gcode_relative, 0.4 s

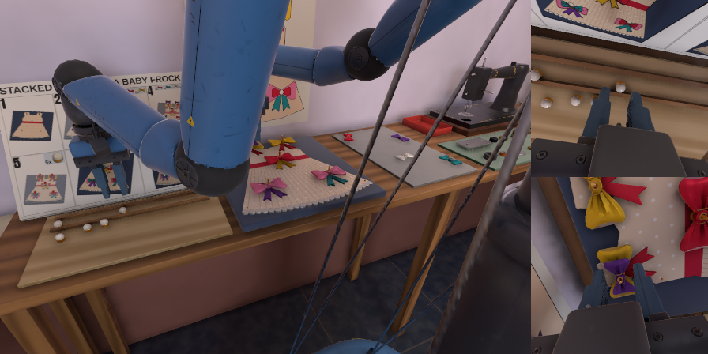R 592 48 64, 1 0 -100, -100 7 -1, 34. L 424 431 60, 0 -1 -100, -4 -100 1, 24. Base. Camera -182 334 389, 80 -33 -50, -39 -92 -1

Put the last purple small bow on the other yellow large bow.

T1 G91 G1 X-15.9 Y-84.6 Z4.5 A0.1 B0.3 C-14.1 S33.7
